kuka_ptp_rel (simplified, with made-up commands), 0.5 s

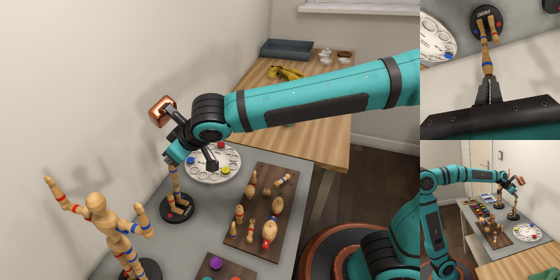R joints -21 -7 111 -21 40 33, 691 183 207, 63 -1 -77, 1 100 0, 5. Camera 324 562 679, 41 -66 -63, -88 -48 -7

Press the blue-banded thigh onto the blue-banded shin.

PTP_REL {A1 0.07, A2 0.06, A3 0.13, A4 -0.03, A5 -0.20, A6 0.01}
GRIP(0.0)
